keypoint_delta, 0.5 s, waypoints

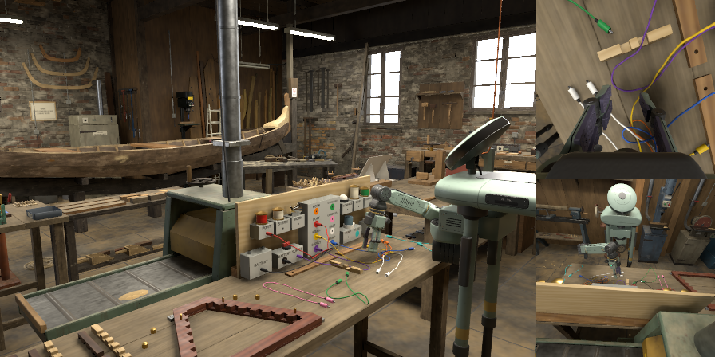R 443 601 1773, -22 97 -8, -40 -1 92, 45. Base. Camera 698, 0 16 99, 100 2 0

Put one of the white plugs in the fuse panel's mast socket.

R519525453552500498493501446
